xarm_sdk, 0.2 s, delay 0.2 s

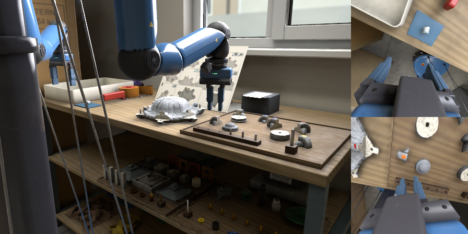R 386 -299 87, 1 1 -100, 17 -99 0, 23. L 438 414 120, 0 0 -100, 0 -100 0, 94. Base. Camera -498 -594 296, 87 43 -25, 44 -90 -1
right.set_servo_cartesian([385.5, -298.7, 87.1, -179.7, -0.4, 9.5])
right.set_gripper_position(204)
left.set_servo_cartesian([438.2, 413.9, 120.4, 180.0, -0.1, 0.1])
left.set_gripper_position(850)
base.move(0.0, 0.0, 0.0)

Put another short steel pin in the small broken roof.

right.set_servo_cartesian([324.4, -360.6, 79.7, -180.0, -0.1, 9.5])
left.set_servo_cartesian([438.3, 413.9, 120.4, 180.0, -0.1, 0.1])
base.move(0.1, 0.2, 0.0)
